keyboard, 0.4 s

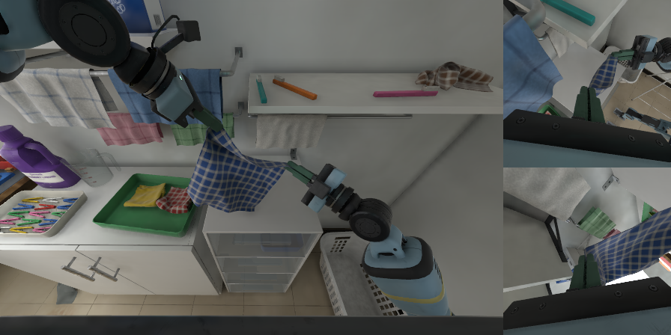R 107 307 333, -71 -8 70, -44 82 -35, 2. L -77 176 324, 51 78 35, 42 13 -90, 2. Base. Head 0 43. Camera 1398, 0 68 73, 100 0 0

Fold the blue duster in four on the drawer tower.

R> d8 r14 w1 e2 l11 x2 L> a6 f14 w2 i2 l7 x1
